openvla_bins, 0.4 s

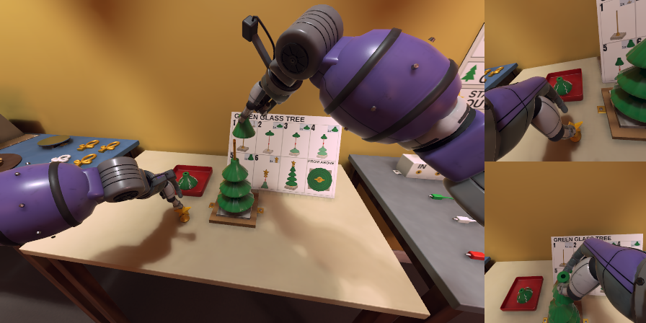R 6 -111 446, -57 56 60, 37 -48 80, 7, tips 14 33 123, 16 67 125, 6 44 63, -10 42 56. L -191 116 549, 29 74 61, 28 55 -79, 16, tips 15 -25 125, 16 -68 126, 6 -44 74, -10 -40 66. Base. Head 8 31. Camera 475, 0 -85 -52

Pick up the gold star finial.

113 132 142 128 131 130 0 128 128 128 128 128 128 128 129 128 128 129 127 128 128 128 128 128 128 41 128 128 128 128 128 128 128 128 128 128 128 128 128 128 128 128 128
